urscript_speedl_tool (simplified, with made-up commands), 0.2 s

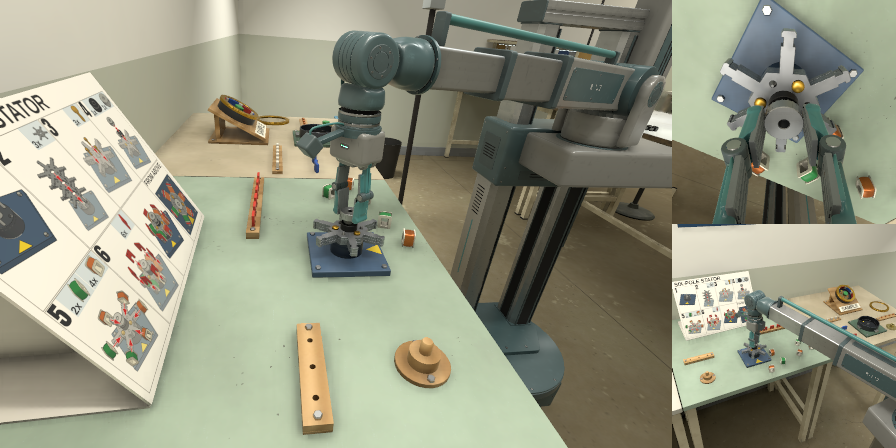R 43 262 552, 0 100 0, -69 0 72, 31. Camera 1204, 3 47 88, 100 -7 0

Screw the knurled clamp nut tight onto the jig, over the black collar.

speedl(in_tool([0.000, 0.000, 0.000, 0.00, 0.00, 0.01]), a=5)
rq_move(133)
